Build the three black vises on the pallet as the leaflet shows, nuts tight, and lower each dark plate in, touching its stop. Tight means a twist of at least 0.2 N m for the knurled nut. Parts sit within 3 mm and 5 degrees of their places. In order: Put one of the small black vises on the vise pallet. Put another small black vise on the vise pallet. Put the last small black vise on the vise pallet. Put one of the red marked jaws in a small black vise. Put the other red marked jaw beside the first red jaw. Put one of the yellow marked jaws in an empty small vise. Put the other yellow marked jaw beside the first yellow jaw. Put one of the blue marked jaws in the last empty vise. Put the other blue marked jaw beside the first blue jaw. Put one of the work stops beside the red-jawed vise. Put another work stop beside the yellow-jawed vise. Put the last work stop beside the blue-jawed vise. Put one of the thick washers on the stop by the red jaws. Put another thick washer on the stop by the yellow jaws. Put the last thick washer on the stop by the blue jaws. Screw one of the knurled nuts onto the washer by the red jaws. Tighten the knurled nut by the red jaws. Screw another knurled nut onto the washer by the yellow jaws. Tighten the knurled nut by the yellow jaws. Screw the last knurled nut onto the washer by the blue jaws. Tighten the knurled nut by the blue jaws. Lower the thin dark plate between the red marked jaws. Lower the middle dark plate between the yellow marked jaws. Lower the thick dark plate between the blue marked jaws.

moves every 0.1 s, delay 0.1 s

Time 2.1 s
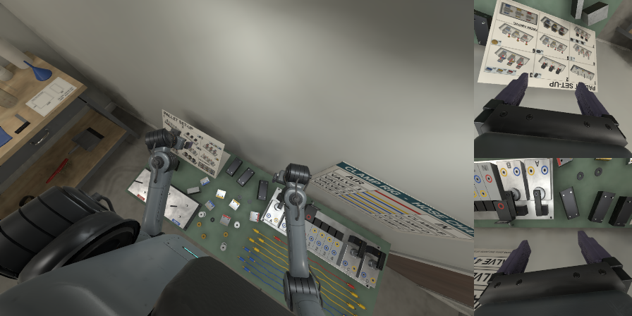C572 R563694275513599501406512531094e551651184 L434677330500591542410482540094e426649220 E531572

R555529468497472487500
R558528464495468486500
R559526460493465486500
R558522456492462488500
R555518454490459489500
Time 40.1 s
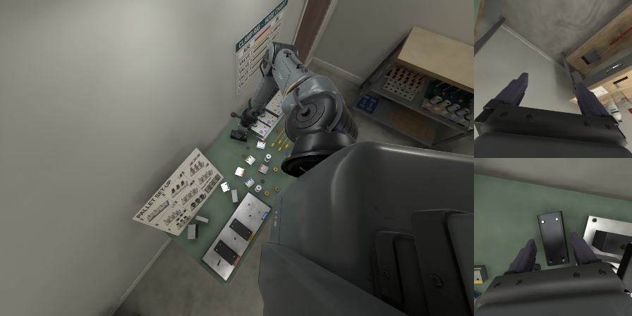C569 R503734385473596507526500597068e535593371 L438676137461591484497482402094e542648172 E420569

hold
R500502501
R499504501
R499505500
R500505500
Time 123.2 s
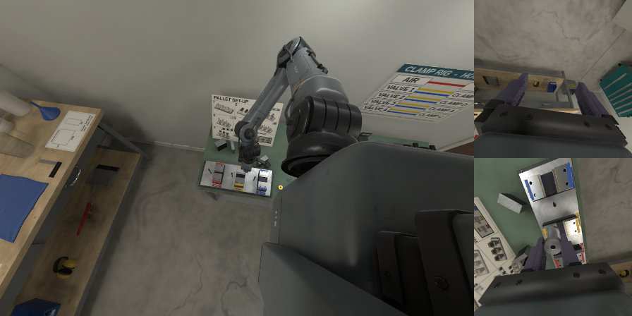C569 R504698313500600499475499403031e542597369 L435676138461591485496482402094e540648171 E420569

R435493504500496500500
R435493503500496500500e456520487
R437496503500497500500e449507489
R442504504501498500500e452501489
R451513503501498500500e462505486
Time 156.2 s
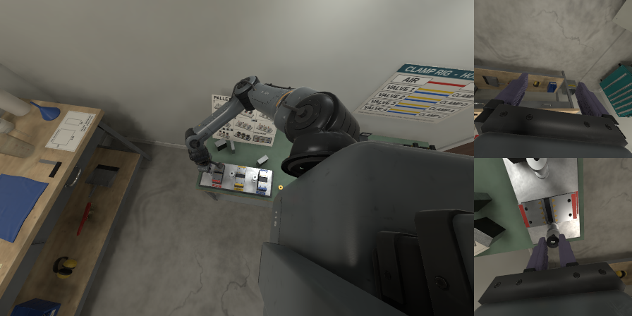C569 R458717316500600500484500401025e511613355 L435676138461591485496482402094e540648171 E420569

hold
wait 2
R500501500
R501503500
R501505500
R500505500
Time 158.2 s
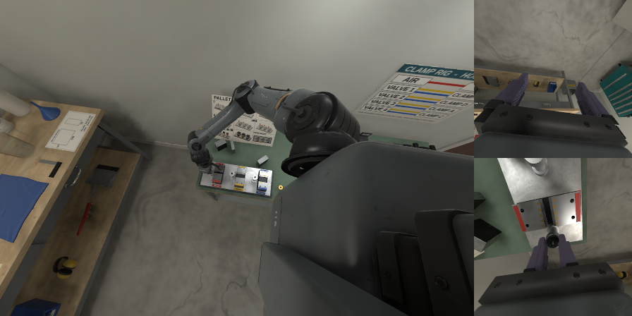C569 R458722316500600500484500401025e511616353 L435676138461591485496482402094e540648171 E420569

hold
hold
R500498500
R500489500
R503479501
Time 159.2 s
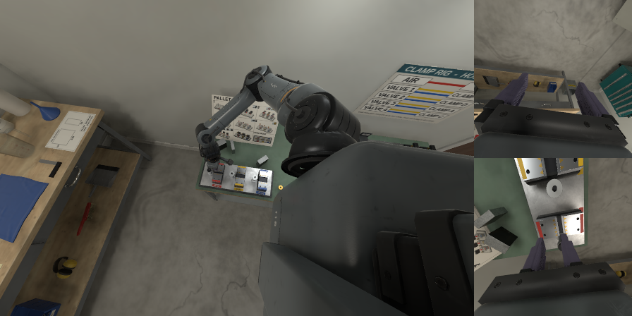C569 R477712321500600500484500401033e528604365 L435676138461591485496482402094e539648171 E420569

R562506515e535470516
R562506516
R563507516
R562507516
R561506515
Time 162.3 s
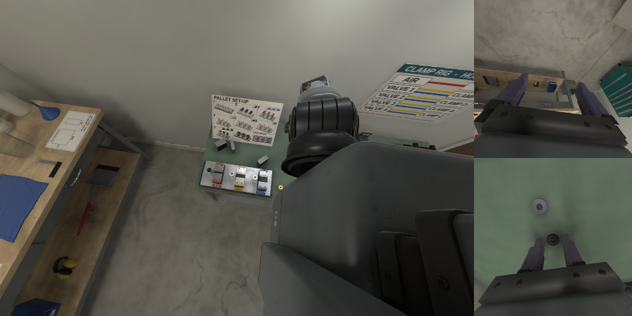C569 R608747353500600500484500401038e570612355 L435676138461591485496482402094e540648171 E420569

R500504500
R500503500
R500502500
hold
hold
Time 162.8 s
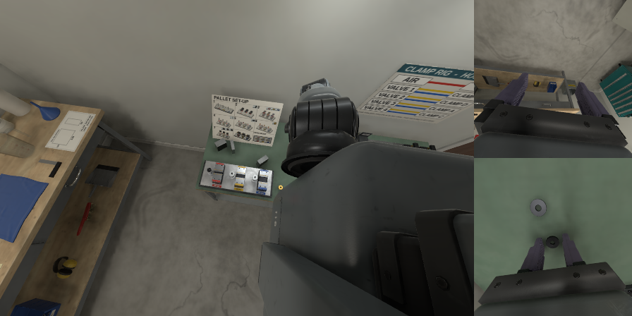C569 R608748353500600500484500401038e570613353 L435676138461591485496482402094e540648171 E420569

R500500500500500500462
hold
hold
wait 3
R500498500
R500490500
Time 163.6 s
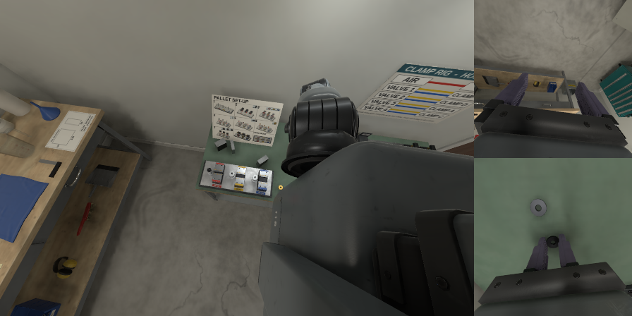C569 R608748353500600500484500401025e570613353 L435676138461591485496482402094e540648171 E420569

R498479500
R492464498
R484454495
R470456490
R457465484
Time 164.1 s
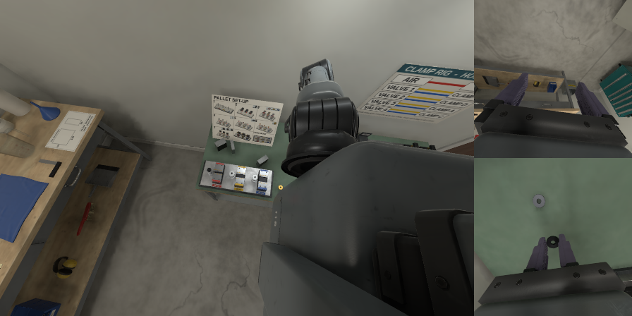C569 R603731351500600501484501401025e564595366 L435676138461591485496482402094e540648171 E420569

R447477480
R443486478
R441490478
R441491478
R442491478
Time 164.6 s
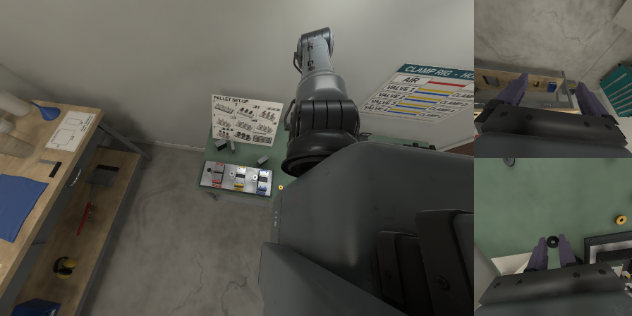C569 R573720340500600500484500401025e557582371 L435676138461591485496482402094e540648171 E420569

R443491479
R442491479
R442491479
R442491478
R442491478e485515499
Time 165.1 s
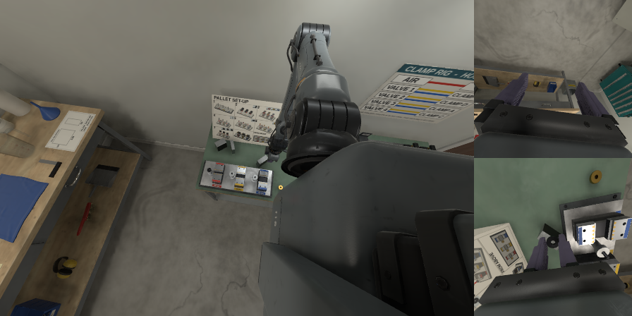C569 R540715329500600500484500401025e552582372 L435676138461591485496482402094e540648171 E420569

R442491478
R442491479
R444492479
R444494479
R448501481
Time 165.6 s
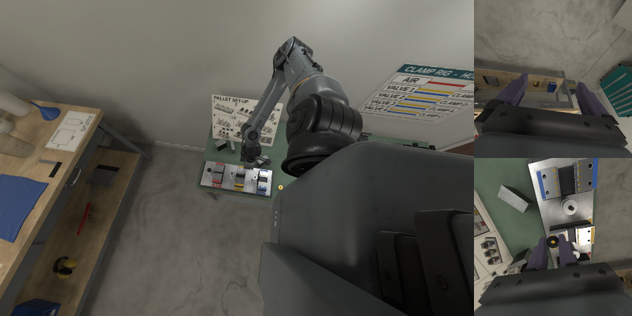C569 R508710317499600500484500401025e540597369 L435676138461591485496482402094e540648171 E420569

R455509483
R472516489
R488518495
R497512499
hold
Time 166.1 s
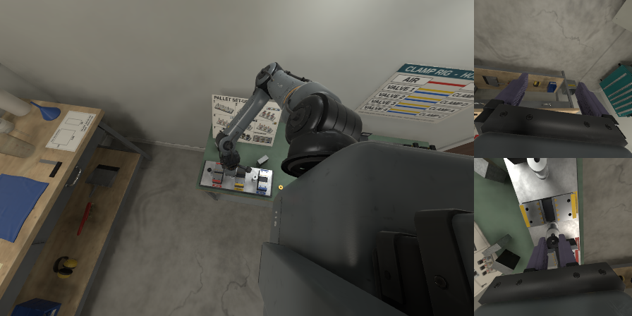C569 R491716310500600500484500401025e531608363 L435676138461591485496482402094e540648171 E420569

hold
hold
hold
R500501501
hold
R500503500
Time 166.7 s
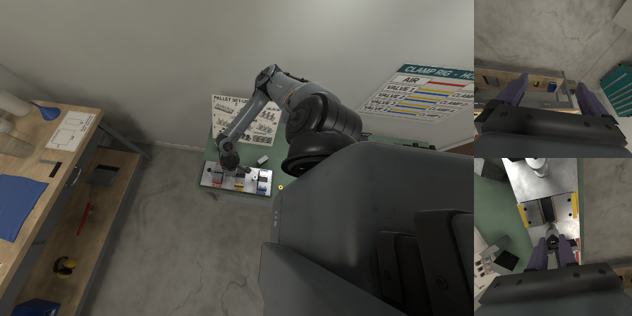C569 R491717311500600500484500401025e531609363 L435676138461591485496482402094e540648171 E420569

R500505500
R501505500
R500505500
R500505500
R500505500
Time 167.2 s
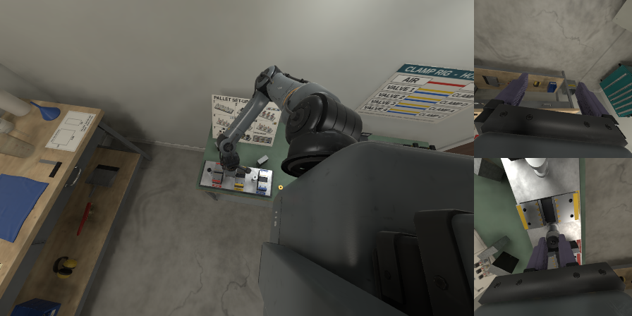C569 R491720311500600500484500401025e531610362 L435676138461591485496482402094e540648171 E420569

R500505500e496500499
R500505500
R499505500
R501505500
hold
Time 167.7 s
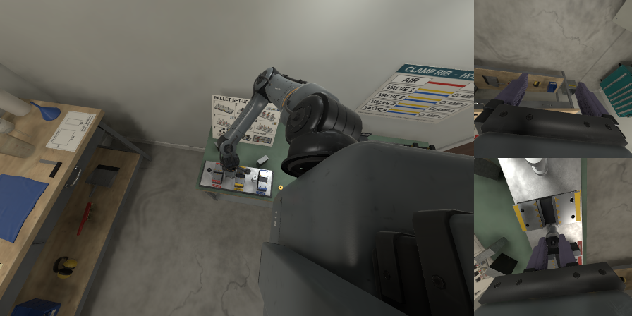C569 R491723311500600500484500401025e530611362 L435676138461591485496482402094e540648171 E420569

hold
R500500500
hold
hold
hold
R500500500500500500514
R500500500500500500509
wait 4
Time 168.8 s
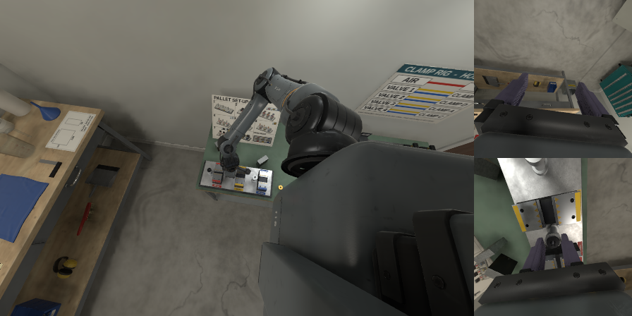C569 R491723311500600500484500401034e530611362 L435676138461591485496482402094e540648171 E420569

R500496500
R500487500
R507479503500499500500
R525475508500496500500
R543479514500493500500
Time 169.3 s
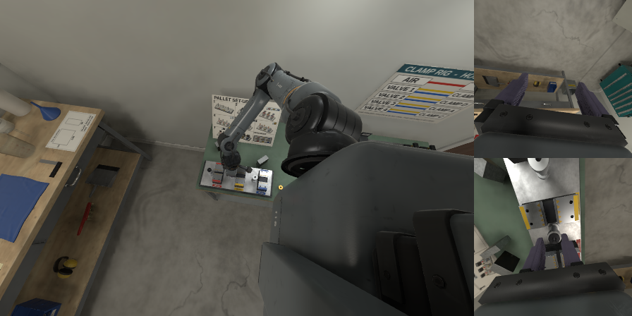C569 R496714312500600500486500401034e534604366 L435676138461591485496482402094e540648171 E420569

R555491518500490500500
R560502519500487500505
R561506519500484500500
R561507519500483500500
R561507520500482500500
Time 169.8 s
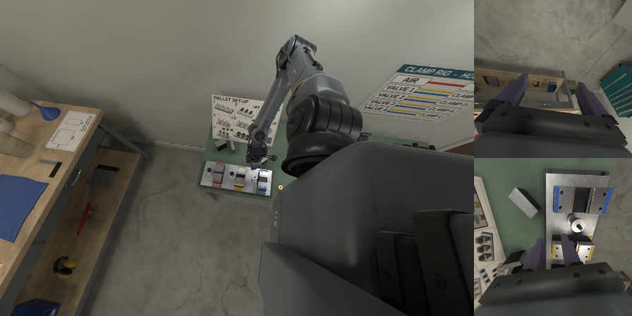C569 R525714321500600500509500400035e547590371 L435676138461591485496482402094e539648172 E420569

R561507520500481500500
R560507520500480500500
R560507520500480501500
R560507520499480501500
R561508520500480500500
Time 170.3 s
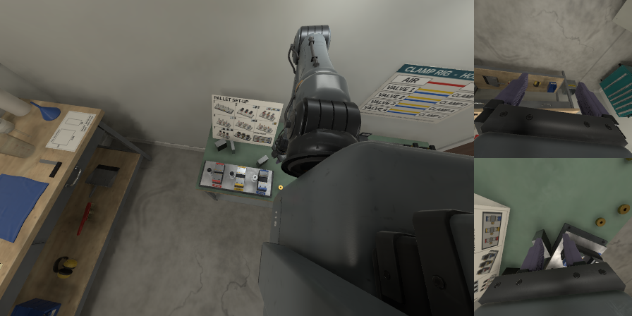C569 R559718332500600500545500411039e555582372 L435676138461591485496482402094e540648171 E420569

R560508519500480500500
R561507519500480500500
R561507520500482500500
R561507520500483500500e510523491
R560508519501484500500e512526488
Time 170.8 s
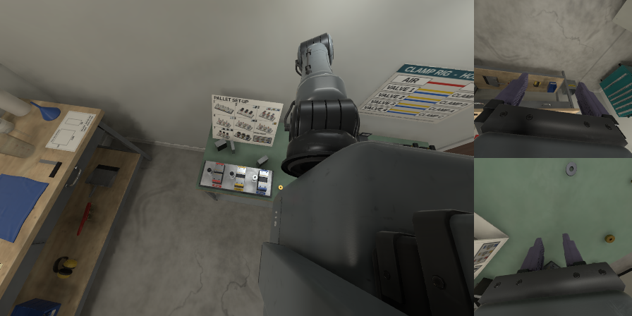C569 R597722344500600499576499435039e562590368 L435676138461591485496482402094e540648171 E420569

R556512519501486500500
R554519516500489500500
R543529513500492500500
R529538509
R516541506
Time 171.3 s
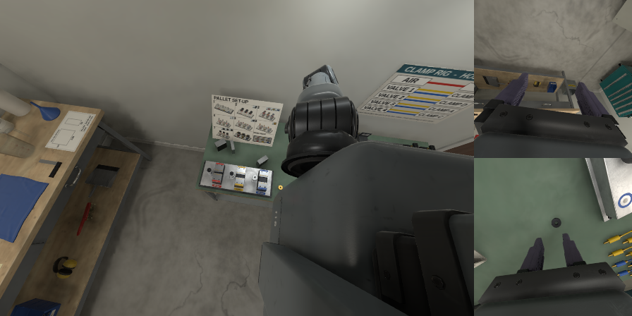C569 R622736352500600499587500451039e574609354 L435676138461591485496482402094e540648171 E420569

R507535503
R502523502
R500510502
R499503501501500500500
hold
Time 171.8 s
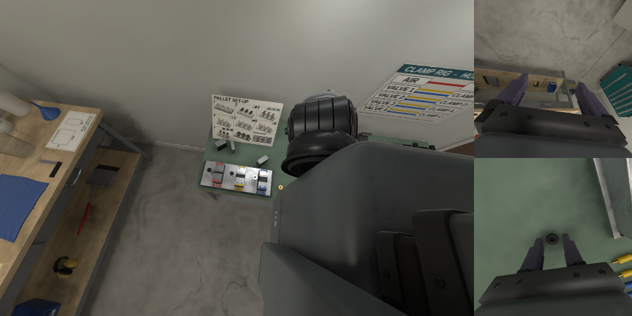C569 R624746353500600500587500451039e579618344 L435676138461591485496482402094e540648171 E420569

hold
hold
hold
R501501501
R501503501
R501504500
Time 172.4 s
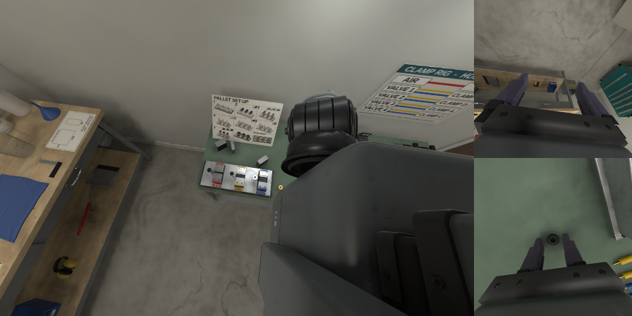C569 R625747353500600500587500451039e579619343 L435676138461591485496482402094e540648171 E420569

R500504501
R500503501
R500503500
hold
hold
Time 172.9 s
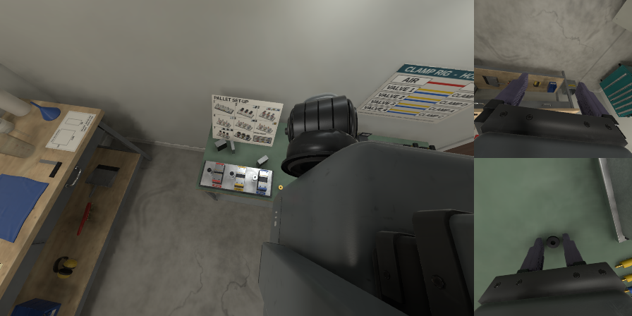C569 R624749353500600500587500451039e580620341 L435676138461591485496482402094e540648171 E420569

hold
hold
R500500500500500500462
hold
hold
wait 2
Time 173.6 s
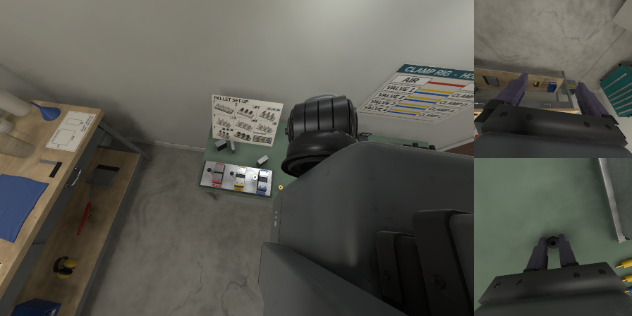C569 R625749353500600500587500451024e580620341 L435676138461591485496482402094e540648171 E420569

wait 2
R500492500
R499482499
R494468498500498500500
R488457495500496500500e477466540
R477455490500492500500
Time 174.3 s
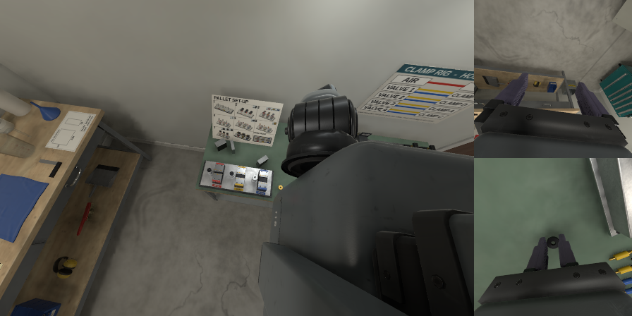C569 R623738352500600501588500453024e573609355 L435676138461591485496482402094e540648171 E420569

R464461482499488500500
R453471477499484500500
R446481474499481501500
R444488472499479501500
R444490472499478500500
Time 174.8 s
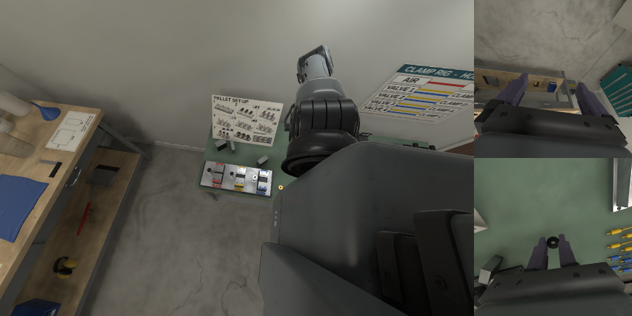C569 R599721341500600501598500479024e561591368 L435676138461591485496482402094e540648171 E420569

R444489473499477500500
R443489473500476500500
R444490473500476500500
R445490473500476500500
R445490473499477500500
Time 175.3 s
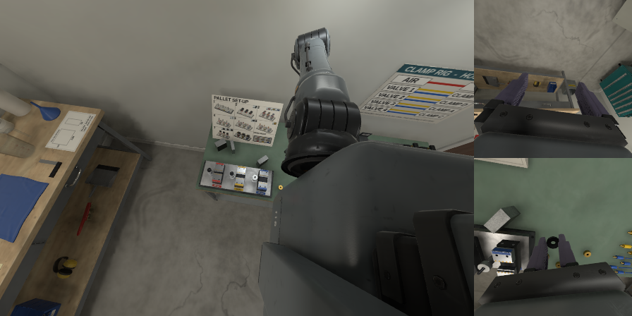C569 R571716328500600500598499520024e556584371 L435676138461591485496482402094e540648171 E420569

R444490473499479500500
R444490473500481500500
R445490473500483500500
R447496474500486500500e479522497
R451505477500489500500e474529494
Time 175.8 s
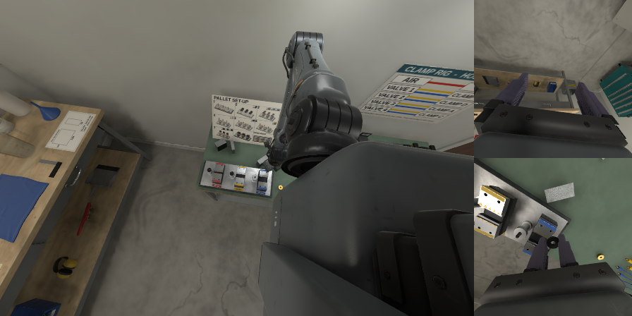C569 R537709311500600500581500558024e548589371 L435676138461591485496482402094e540648171 E420569

R464513483500493500500e477529492
R483518491
R495515497
R499507499
hold
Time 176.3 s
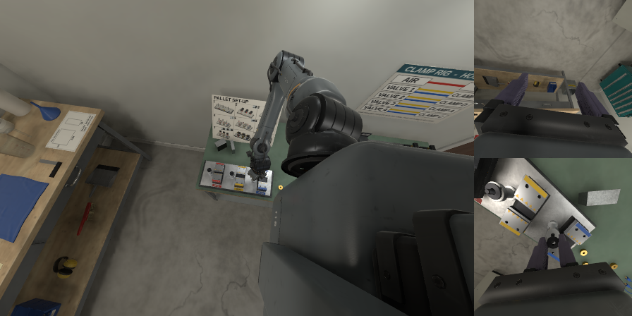C569 R524716305500600500576500565024e541600368 L435676138461591485496482402094e540648171 E420569

hold
hold
R500500501
hold
R499502501
R499504501
